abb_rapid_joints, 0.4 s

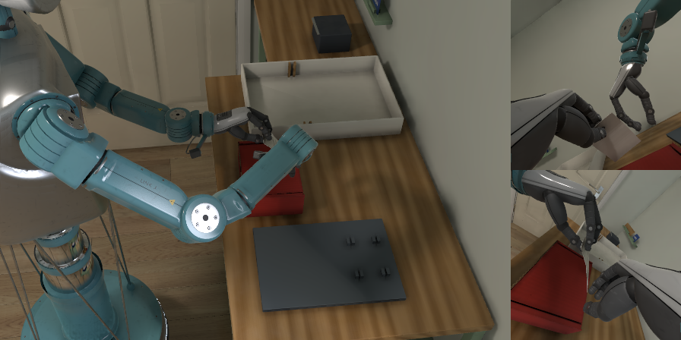R joints 48 35 -37 74 70 -64 -34, 572 -233 939, 2 3 -100, 65 76 4, 16, tips 15 31 125, 21 62 125, 4 63 126. L joints 32 -2 -60 75 -66 -31 100, 549 -137 977, 67 -46 -59, -61 12 -79, 0, tips 15 -39 124, 21 -51 125, 5 -51 124. Torso joints 385. Base. Camera -30 -1094 2049, 34 59 -73, 87 -49 1
T_ROB_R: MoveAbsJ [47.8,34.8,-37.3,74.0,69.9,-63.8,-34.4], vmax, fine, tool0;
T_ROB_R: g_MoveTo 16.0;
T_ROB_R: Set_thumb [14.7,31.4,124.6];
T_ROB_R: Set_index [21.1,62.1,125.4];
T_ROB_R: Set_middle [4.0,62.6,125.5];
T_ROB_L: MoveAbsJ [32.4,-1.9,-59.8,74.5,-65.7,-31.5,99.8], vmax, fine, tool0;
T_ROB_L: g_MoveTo 0.0;
T_ROB_L: Set_thumb [15.3,-39.1,123.6];
T_ROB_L: Set_index [21.1,-50.5,124.5];
T_ROB_L: Set_middle [4.8,-50.9,123.5];
Set_torso [385.1];
Set_base [0.0,0.0,0.0];

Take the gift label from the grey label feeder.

T_ROB_R: MoveAbsJ [48.0,34.1,-37.6,73.3,69.7,-63.6,-34.7], vmax, fine, tool0;
T_ROB_R: g_MoveTo 15.8;
T_ROB_R: Set_thumb [14.7,31.5,124.6];
T_ROB_R: Set_index [21.1,62.4,125.7];
T_ROB_R: Set_middle [4.0,62.5,125.9];
T_ROB_L: MoveAbsJ [35.2,-2.0,-65.7,69.5,-69.8,-34.6,104.0], vmax, fine, tool0;
T_ROB_L: Set_thumb [15.4,-44.3,122.1];
T_ROB_L: Set_index [20.6,-45.9,122.6];
T_ROB_L: Set_middle [4.8,-47.5,121.8];
Set_base [-0.2,-0.3,0.0];
